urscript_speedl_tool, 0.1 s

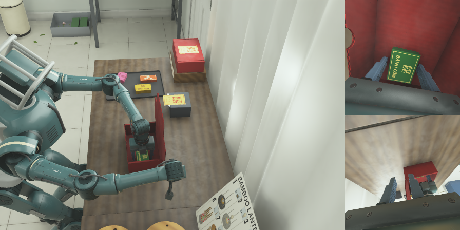R 18 1177 837, -10 85 52, -99 -1 -17, 30. L -99 1320 1039, 0 100 1, 99 0 16, 71. Base. Camera 1341, 2 71 71, 100 -3 0

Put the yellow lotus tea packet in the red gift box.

speedl(in_tool([0.000, 0.000, 0.000, 0.00, 0.00, 0.00]), a=5) # right
rq_move(186) # right
speedl(in_tool([0.001, -0.001, -0.033, 0.00, 0.00, 0.00]), a=5) # left
rq_move(91) # left
set_base([0.000, 0.000, 0.00])
